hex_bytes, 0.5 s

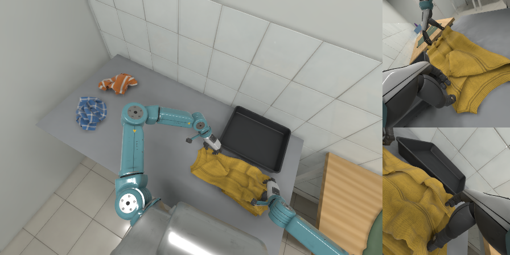R 405 851 124, 0 100 1, 49 -1 87, 96, tips 15 -13 123, 21 96 126, 4 106 125. L 169 874 338, 0 100 0, -89 0 46, 27, tips 15 -26 124, 21 -68 125, 4 -68 125. Base. Camera 1692, 6 88 47, 100 -7 0

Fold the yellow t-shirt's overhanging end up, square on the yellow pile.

8008008008008008000008008008008008008008008008007E77D88B3800800800B8F800800800800800800800800800800800800
